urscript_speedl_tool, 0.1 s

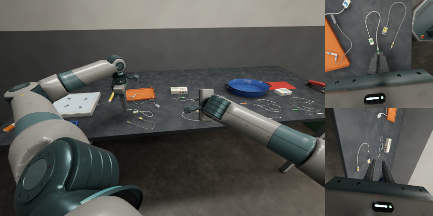R 177 409 573, 0 53 85, -1 -85 53, 24. L -210 485 623, 0 100 -1, 6 -1 -100, 7. Camera 1389, 0 61 79, 100 0 0

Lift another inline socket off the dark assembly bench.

speedl(in_tool([-0.003, -0.001, 0.005, 0.00, 0.00, 0.00]), a=5) # right
rq_move(207) # right
speedl(in_tool([0.267, 0.009, -0.055, -0.37, 0.01, 0.01]), a=5) # left
rq_move(255) # left
